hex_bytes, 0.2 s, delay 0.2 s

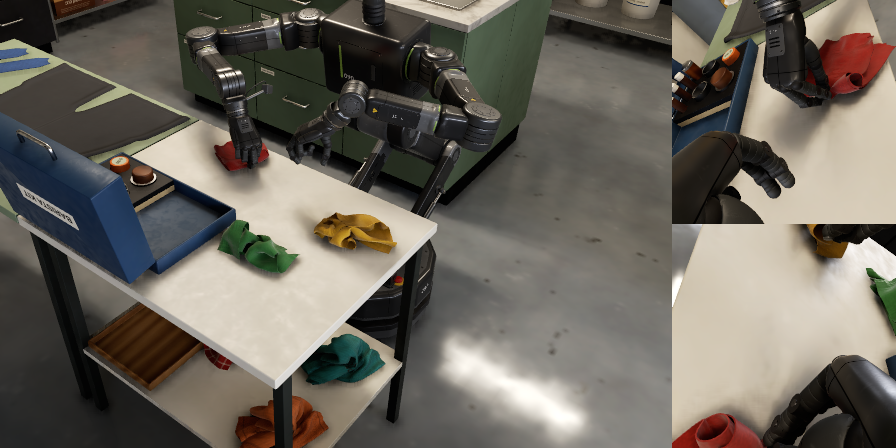R -204 1025 1595, -5 99 10, 48 11 -87, 0, tips 14 38 125, 21 47 125, 7 51 126, -10 40 61, -21 39 55. L -35 933 1475, -1 100 0, 98 1 -19, 50, tips 15 -14 124, 24 -79 125, 7 -79 125, -10 -40 66, -22 -39 59. Base. Camera 1044, 2 61 79, 100 -3 0

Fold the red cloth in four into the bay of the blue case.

8027DE7C57E780181DFFF8008008008008008008008008008008008007FB80E7F18008008008008008007A0800800800800800800800800800800800800800800800800800800
